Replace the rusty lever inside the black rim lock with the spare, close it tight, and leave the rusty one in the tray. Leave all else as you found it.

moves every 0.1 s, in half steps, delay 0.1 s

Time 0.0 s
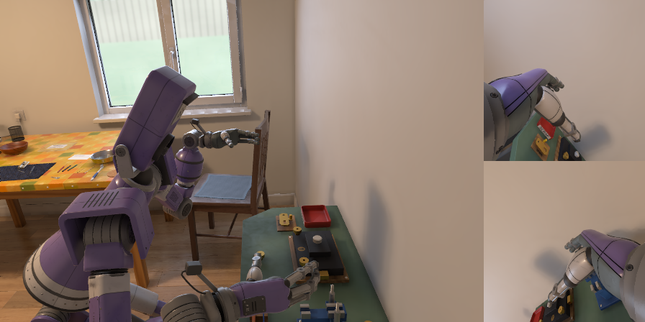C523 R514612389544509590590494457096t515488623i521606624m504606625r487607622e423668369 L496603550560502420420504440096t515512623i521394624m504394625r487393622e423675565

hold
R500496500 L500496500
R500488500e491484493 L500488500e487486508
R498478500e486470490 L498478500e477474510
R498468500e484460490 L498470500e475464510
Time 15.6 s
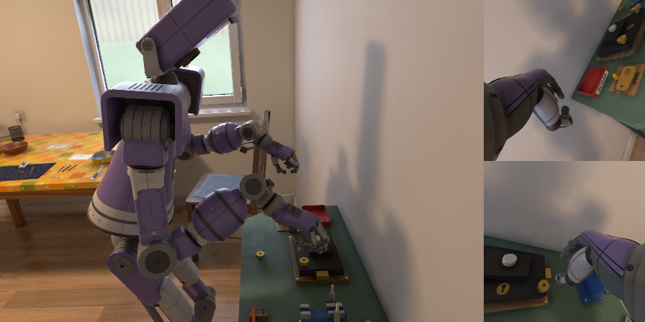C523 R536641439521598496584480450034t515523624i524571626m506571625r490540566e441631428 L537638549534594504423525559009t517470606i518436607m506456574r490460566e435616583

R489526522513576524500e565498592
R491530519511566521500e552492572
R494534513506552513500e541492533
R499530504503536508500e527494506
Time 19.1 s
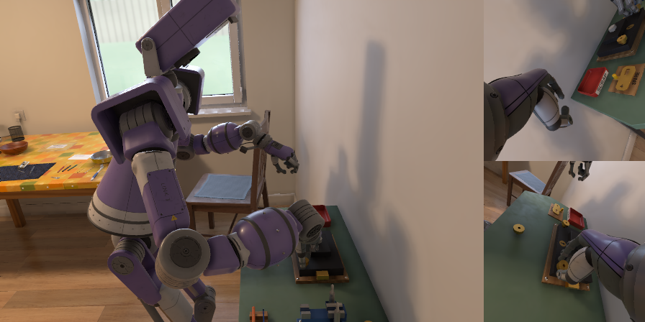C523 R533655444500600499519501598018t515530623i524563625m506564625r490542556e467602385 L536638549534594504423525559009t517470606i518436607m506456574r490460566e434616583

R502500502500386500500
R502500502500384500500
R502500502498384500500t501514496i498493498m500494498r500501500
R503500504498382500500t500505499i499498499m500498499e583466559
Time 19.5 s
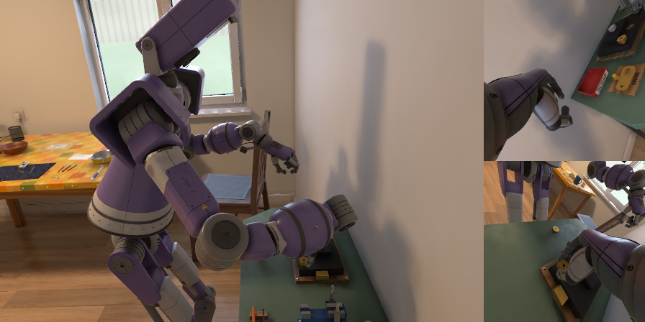C523 R533655444501600501441500581018t516531623i524563625m506564625r490542556e485601395 L537638548534594504423525559009t517470606i518436607m506456574r490460566e434616583

R503498504498390500500t500499500i500501500m500501500r500499500e577448544
R502498502498432500500t499499500r500499500e550458523
Rt499498500i500501500m500502500
R500500500498494500500t499498500i500501500m500502500
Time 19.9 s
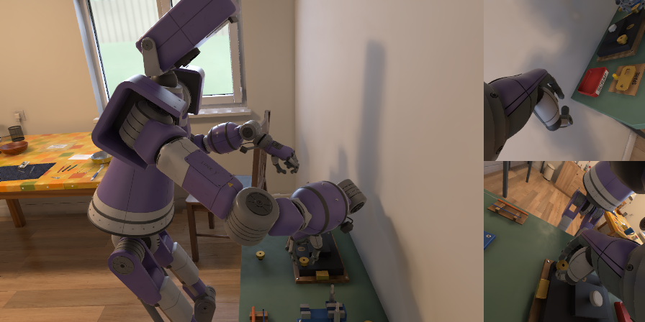C523 R533655444500600501403500523022t517529624i524565625m506565625r490542556e499593404 L537638549534594504423525559009t517470606i518436607m506456574r490460566e434616583

Rt499497500i500503500m500504500
Rm500503500
Rr500500502
R500500500500504500500t500498500i500501500r500499505
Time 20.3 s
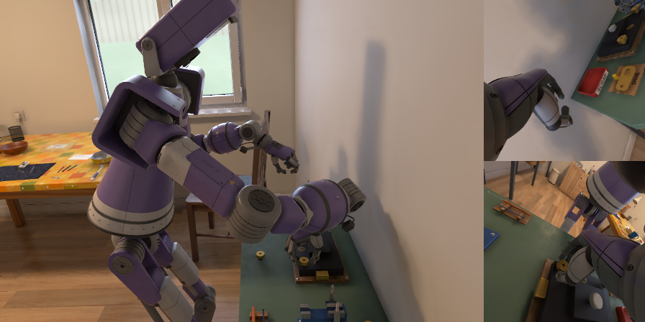C523 R533655444500600500402500520027t516526624i524568625m506569625r490542556e500592404 L537638549534594504423525559009t517470606i518436607m506456574r490460566e434616583

R500500500500516500500i500501500r500499506
R500500500500534500500r500499506e489498481
R498500498500566500500t499499501i499501500r500499505
R497500496500594500500
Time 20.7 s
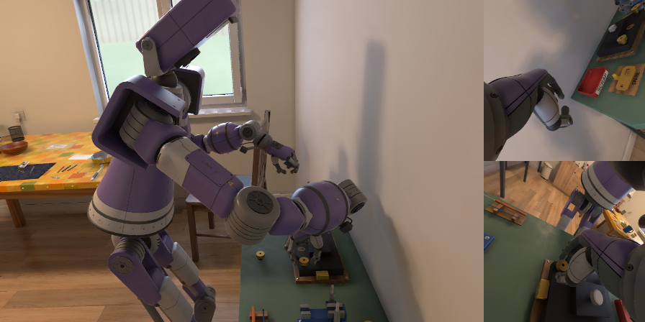C523 R533655444500600500405500532030t516525624i524569625m506569625r490541562e498592403 L537638549534594504423525559009t517470606i518436607m506456574r490460566e434616583

R497498496500608500500m500501500r500500502
R500498498500610500500
R500498500502612500500e422494430
R498500500502612500500
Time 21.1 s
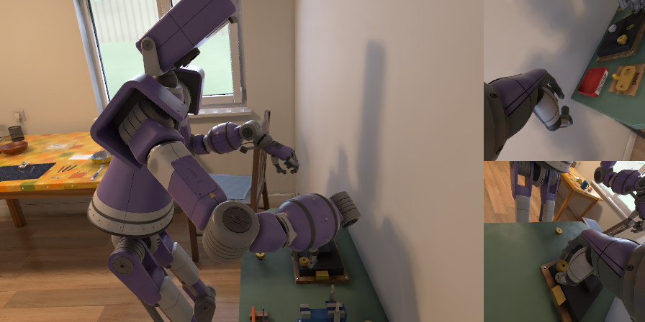C523 R533654444500600499450501587031t515524625i523570625m506570625r490540566e486594390 L537638548534594504423525559009t517470606i518436607m506456574r490460566e434616583

R498498498502606500500
R498500498500606500500
R498500502500604498500e432504473
R499500506502598498500e427542498
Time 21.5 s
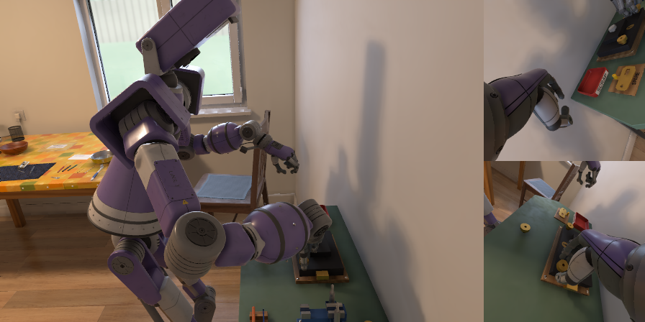C523 R533654443499600499527501596031t515524625i523570625m506570625r490540566e471591378 L537638548534594504423525559009t517470606i518436607m506456574r490460566e434616583

R499500506502602498500e417580530
R498500500500608498500e425596553
R501498496498612498500
R502500498498614498500
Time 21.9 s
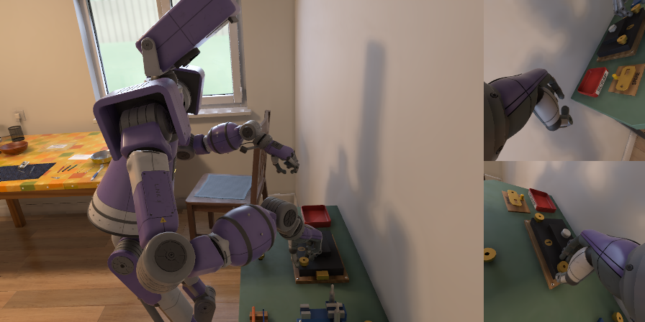C523 R532654445499600500585501553031t515524625i523570625m506570625r490540566e456604383 L537638549534594504423525559009t517470606i518436607m506456574r490460566e434616583

R502498500498612498500
R500502500498614500500
R500502502498616500500
R500502502498614500500t500501500i500499500
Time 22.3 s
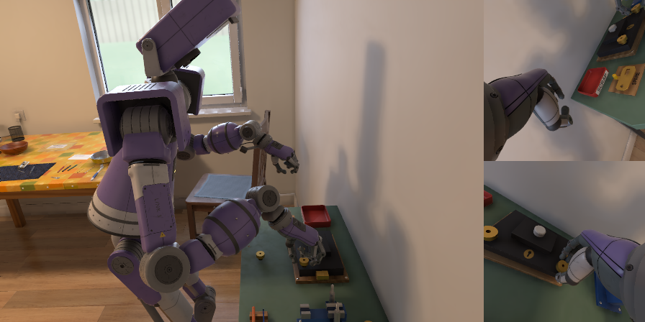C523 R532654444500600501597501475031t515524625i523570625m506570625r490540566e450622404 L537638549534594504423525559009t517470606i518436607m506456574r490460566e435616583

R500502502498610500500t500506500i500495500m500496500e542528625
R500502502498610502500
R501500504496582503500t500506500i500495500m500496500
R499500504496540503500t501500500i500496500m500495500
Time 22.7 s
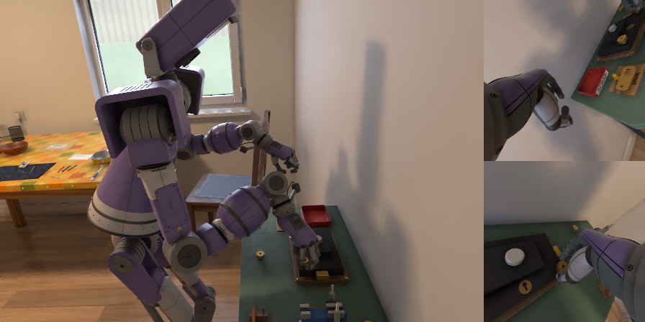C523 R533655444501600502547501412025t514527625i523566625m506567625r490540566e457629430 L537638549534594504423525559009t517470606i518436607m506456574r490460566e434616583

Rt502508498i500497499m500497499
Rt503520493i499491497m499492497r500500497
Rt503528489i498488495m499490495
Rt502525491i498489496r500500497
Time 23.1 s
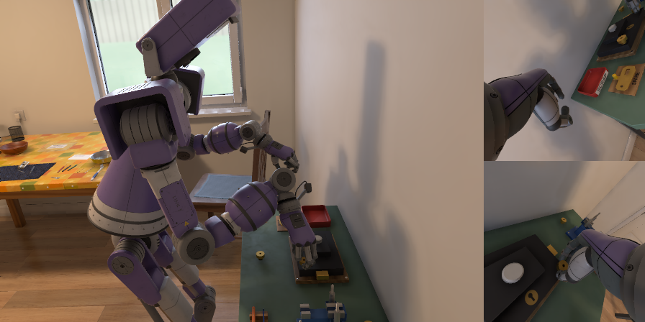C523 R533655444500600500531500405020t515530624i524564625m506564625r490540565e460629436 L537638548534594504423525559009t517470606i518436607m506456574r490460566e434616583

R500500500500490500500i498488496m500490496r500500497
R500500498500448500500i498487496
R498500498500408500500r500500497
R497500496500390500500t501523492i498489497r500501497
